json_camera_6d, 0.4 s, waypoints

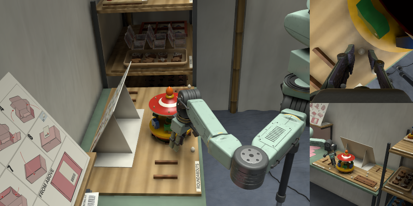R 94 165 1367, -12 73 67, 72 -40 57, 32. Base. Camera 916, -6 -85 -53
{"arm": {"position": [0.094, 0.165, 1.367], "rotation": [-0.686, -0.549, 0.477, 0.717, -0.399, 0.572], "gripper": 0.032}, "base": [0.000, 0.000, 0.000]}

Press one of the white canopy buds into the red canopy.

{"arm": {"position": [0.092, 0.176, 1.377], "rotation": [-0.684, -0.549, 0.480, 0.719, -0.396, 0.572], "gripper": 0.032}, "base": [0.000, 0.000, 0.000]}
